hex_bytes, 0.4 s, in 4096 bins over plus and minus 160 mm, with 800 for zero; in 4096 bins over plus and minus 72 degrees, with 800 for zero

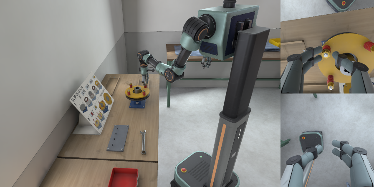R 538 659 1567, 0 100 0, 79 0 61, 22, tips 0 -20 145, 12 19 146, -12 19 147. L 7 701 1377, 2 100 5, -27 5 -96, 23, tips 0 21 145, 12 -19 146, -12 -20 146. Base. Camera 1699, -2 50 87, 100 4 0

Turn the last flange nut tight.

800800800800800800D398008008008008008008008008008197E78037F77B428CD16800800800800800800800800800800800800
